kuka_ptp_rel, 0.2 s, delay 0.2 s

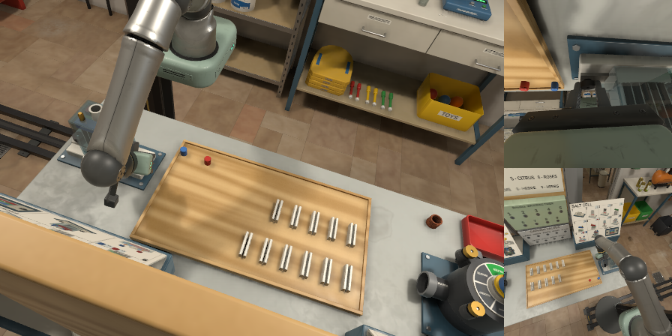R joints 73 55 -17 79 8 90 -12, 84 -464 55, -12 67 -73, -98 -17 0, 25. Torso joints 575. Base. Camera 421 -898 757, -6 59 -81, 95 28 13

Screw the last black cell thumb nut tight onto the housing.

PTP_REL {A1 -0.02, A2 -0.01, A3 0.02, A4 0.00, A5 -0.15, A6 -0.03, A7 -0.15}
GRIP(36.0)
